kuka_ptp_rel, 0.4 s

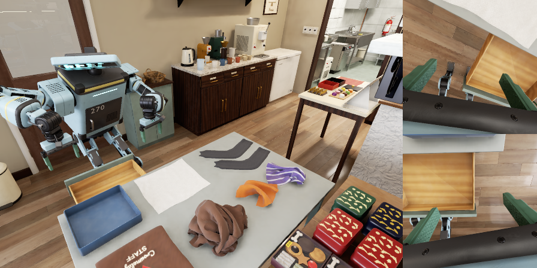R joints -4 121 21 107 113 -73 27, 445 -424 1012, 0 0 -100, 0 -100 0, 110. L joints 97 1 -54 71 59 -115 58, 556 7 982, 0 0 -100, 0 -100 0, 110. Torso joints 424. Base. Camera 1443 -686 1649, -52 68 -51, 79 61 0

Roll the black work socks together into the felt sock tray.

R: PTP_REL {A1 0.19, A2 -0.18, A3 -0.11, A4 0.09, A5 -0.09, A6 -0.06, A7 -0.03}
L: PTP_REL {A1 0.00, A2 -0.05, A3 -0.01, A4 0.12, A5 0.00, A6 -0.07, A7 0.14}
SET_base({forward 57.1, left 58.6, turn_left -1.62})
